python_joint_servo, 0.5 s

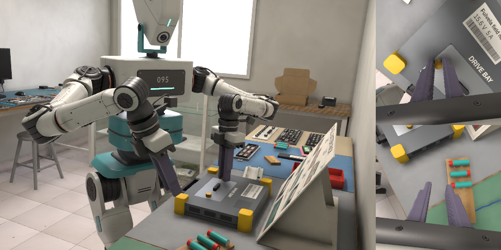R joints 68 43 -47 82 -91 98 -49, 541 -216 150, 5 42 -91, 99 -12 0, 28. L joints 70 32 -73 114 -104 102 161, 390 108 60, 0 0 -100, 99 -10 0, 17. Torso joints 327. Base. Camera 1172 -663 492, -77 59 -23, 60 80 5
right.servo_j([1.179, 0.747, -0.825, 1.432, -1.592, 1.702, -0.860])
right.gripper.move(0.028)
left.servo_j([1.215, 0.564, -1.278, 1.984, -1.810, 1.776, 2.818])
left.gripper.move(0.017)
torso.move(0.327)
base.move(0.000, 0.000, 0.000)

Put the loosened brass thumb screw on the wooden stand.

left.servo_j([1.216, 0.564, -1.279, 1.983, -1.810, 1.775, 2.808])
left.gripper.move(0.028)
